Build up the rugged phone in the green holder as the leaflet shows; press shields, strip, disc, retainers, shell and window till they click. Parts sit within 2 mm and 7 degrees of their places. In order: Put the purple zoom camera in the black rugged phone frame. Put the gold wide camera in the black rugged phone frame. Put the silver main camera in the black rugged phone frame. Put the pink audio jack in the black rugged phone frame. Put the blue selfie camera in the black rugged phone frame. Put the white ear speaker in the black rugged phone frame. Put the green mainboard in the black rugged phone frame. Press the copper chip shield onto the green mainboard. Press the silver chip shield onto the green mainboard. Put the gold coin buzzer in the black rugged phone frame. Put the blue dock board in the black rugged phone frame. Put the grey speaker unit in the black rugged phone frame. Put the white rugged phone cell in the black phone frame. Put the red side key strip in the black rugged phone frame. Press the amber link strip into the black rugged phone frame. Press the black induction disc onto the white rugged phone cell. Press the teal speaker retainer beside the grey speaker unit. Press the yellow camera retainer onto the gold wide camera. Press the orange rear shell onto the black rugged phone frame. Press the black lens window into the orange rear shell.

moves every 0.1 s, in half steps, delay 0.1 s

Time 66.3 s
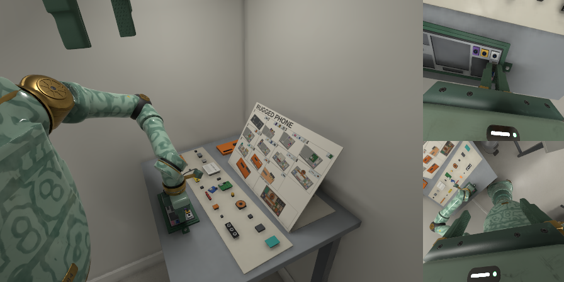C530 R473509316499600499495499400110e443479255 L467651374500600500541500409009e432572433

L500506500500502500500e506498499
L500504500
hold
hold
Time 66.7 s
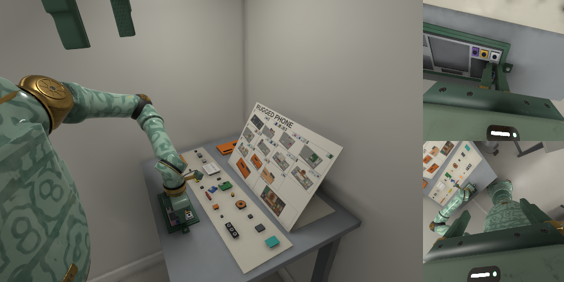C530 R473510316499600499495499400110e443479255 L467652374500600500540500408009e432571433

L500500500
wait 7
L500500500500500500505
hold
L500498500
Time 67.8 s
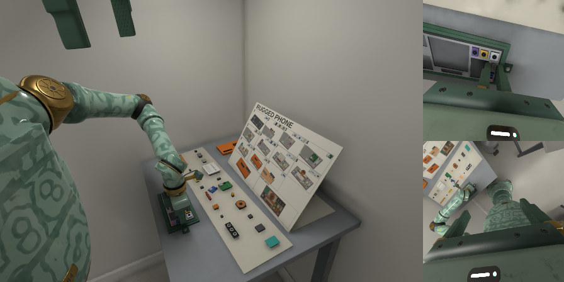C530 R473509316499600499495499400110e443479255 L467652374500600500540500408014e433571433

L500490500
L500482502
L507474507
L517466518
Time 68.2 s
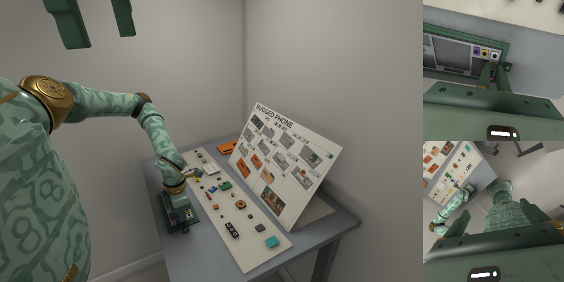C530 R473509316499600499495499400110e443479255 L467648375500600500540500408014e432569434

L530464534500498500500
L540466548
L548472561500498500500
L554478570500498500500
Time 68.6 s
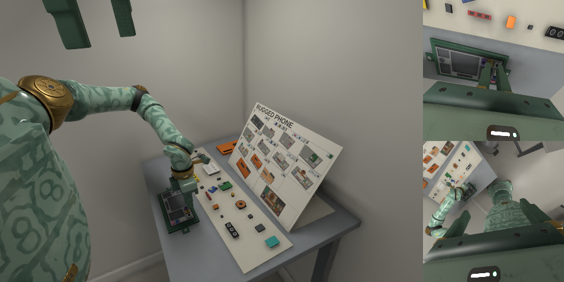C530 R473509316499600500495499400110e443479255 L476641385500600500541500409014e430563437

L559484576500496500500
L559492576
L563496575502498500500
L560500571502498500500
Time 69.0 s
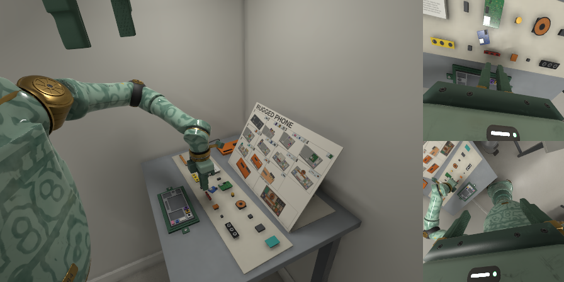C530 R473509316499600500495499400110e443479255 L489638402500600500543500410014e431560437

L554504558
L544504546500498498500
L531506529
L519508519502498500500
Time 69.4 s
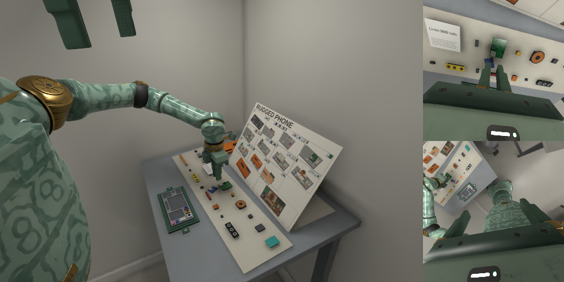C530 R473509316499600499495499400110e443479255 L499639413500600499544499410014e434561436

hold
L502500502
hold
hold
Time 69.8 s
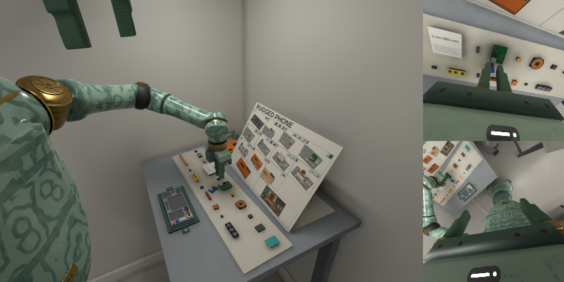C530 R473509316499600499495499400110e443479255 L500640414500600500545500411014e435562435

L498516500500500500508
L500532500
L500534498
L500530498
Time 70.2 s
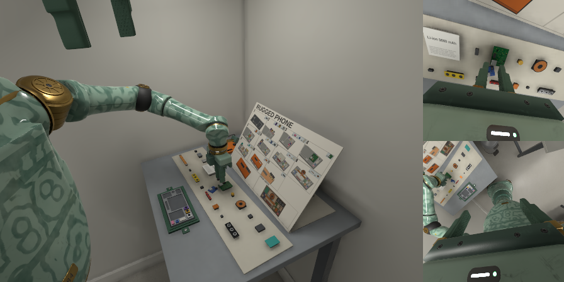C530 R473510316499600499495499400110e443479255 L500646414500600500545500411022e436564434

L500524500
L498518500
L498514498
L500508500
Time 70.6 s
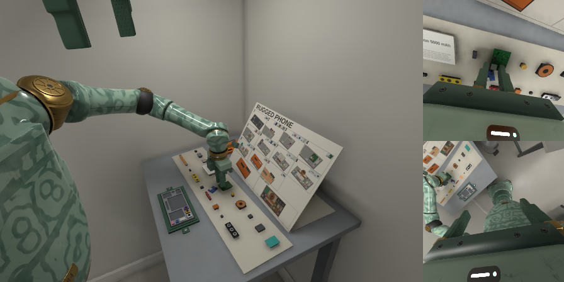C530 R473509316499600499495499400110e443479255 L500650414500600500545500411022e437567433

L500502500
hold
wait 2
L500498500500500500493
hold
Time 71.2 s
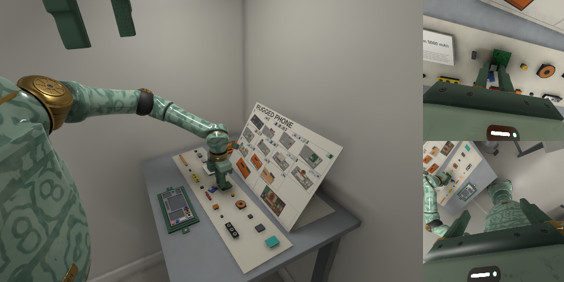C530 R473509316499600499495499400110e443479255 L500651414500600500545500411022e437567432

L500500500500500500494
hold
L500500500500500500496
hold
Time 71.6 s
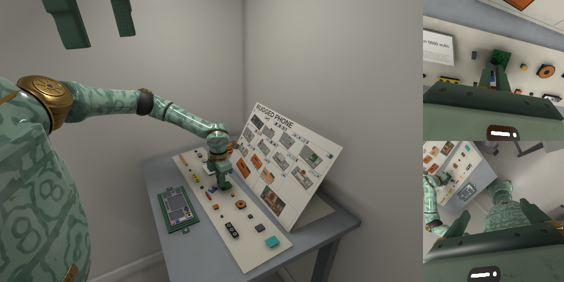C530 R473509316499600499495499400110e443479255 L500651414500600500545500411012e437567432

L500496500500500500496
L498488500
L493478495
L486468488
L470466476
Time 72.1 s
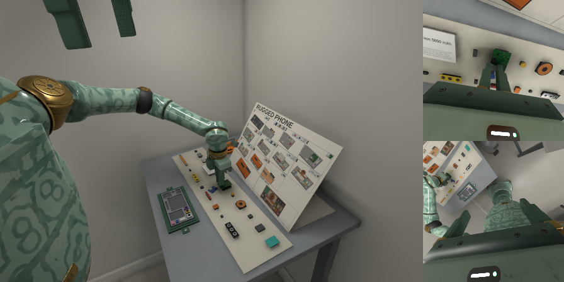C530 R473510316499600499495499400110e443479255 L499646413500600500545500411012e435564434

L450472463
L435478450500502500500
L425484439500504500500
L421490436
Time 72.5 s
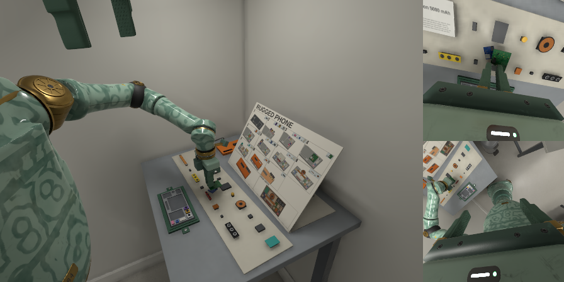C530 R473509316499600499495499400110e443479255 L486641403501600501543500410012e429560438

L419496434498504500500
L417504434
L417510436498502502500
L424514445498502502500
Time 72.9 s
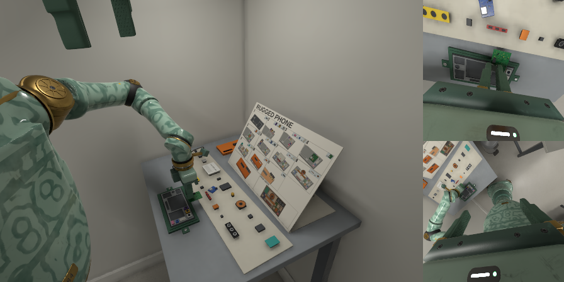C530 R473510316499600499495499400110e443479255 L468642388500600500541500409012e425560440

L437518457
L453522471500502500500
L471522482
L484516490
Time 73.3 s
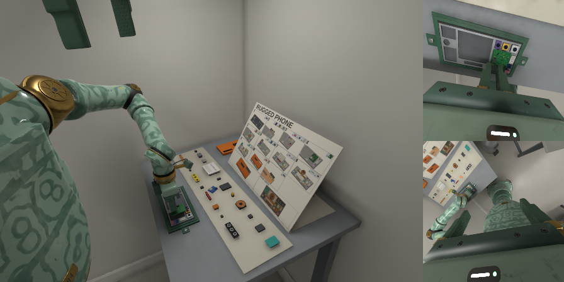C530 R473509316499600499495499400110e443479255 L457647381500600500540500408012e424564439

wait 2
L500498500
hold
L500504500
L500510502
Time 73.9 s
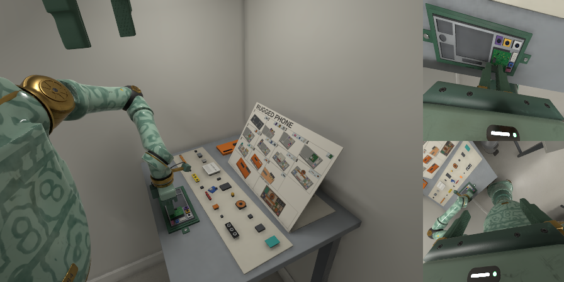C530 R473509316499600499495499400110e443479255 L457648381500600500540500408012e424565438

L498514502e504500499
L498514500
L500510498
L498508498
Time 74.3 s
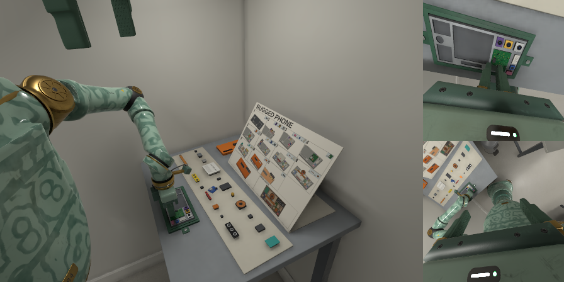C530 R473509316499600500495499400110e443479255 L457651381500600500540500408012e425565438

L500506500
hold
hold
hold
L498502500500500500510
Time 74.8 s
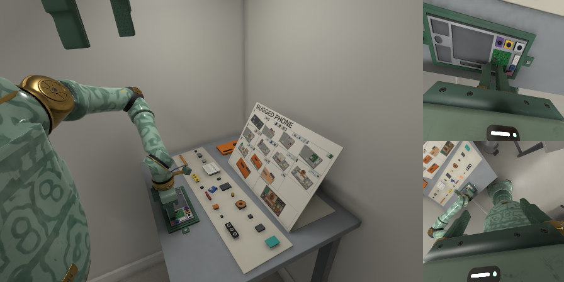C530 R472509316499600500495499400110e443479255 L457651381500600500540500408012e425565438

L498500500500500500505
hold
L500496500
L500490500
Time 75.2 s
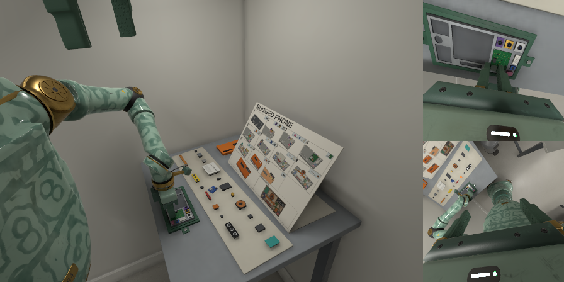C530 R473509316499600499495499400110e443480255 L457651381500600500540500408017e425565438

L502484500
L512474498
L522468497500502500500
L524472496500514500500
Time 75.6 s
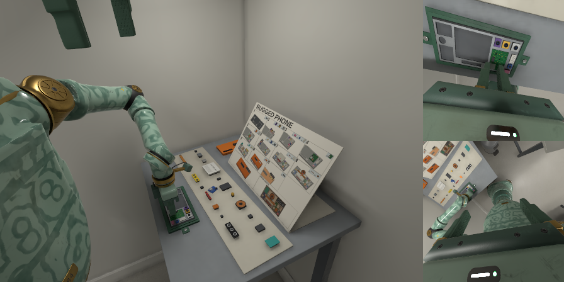C530 R473509316499600499495499400110e443479255 L459646381500600500540500408017e425564438

L520482497500524500500
L520486497500532500500
L522486499500536500500
L522488499500536500500
